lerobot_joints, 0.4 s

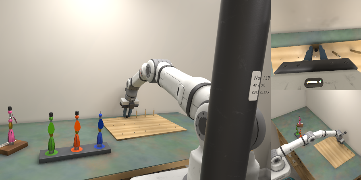R joints 4 71 41 4 49 -11, 881 -46 26, 33 3 -94, 9 -100 0, 22. Torso joints 496. Base. Camera -245 342 376, 92 -36 -15, -35 -93 6
{"j1.pos": 4.0, "j2.pos": 71.1, "j3.pos": 40.8, "j4.pos": 3.8, "j5.pos": 48.9, "j6.pos": -11.0, "grip.pos": 20, "t1.pos": 495.6, "forward.pos": 0.0, "left.pos": 0.0, "turn_left.pos": 0.0}

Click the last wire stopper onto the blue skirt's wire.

{"j1.pos": 4.1, "j2.pos": 71.1, "j3.pos": 40.9, "j4.pos": 4.4, "j5.pos": 48.7, "j6.pos": -11.4, "grip.pos": 0, "t1.pos": 495.6, "forward.pos": 0.2, "left.pos": 0.1, "turn_left.pos": 0.0}
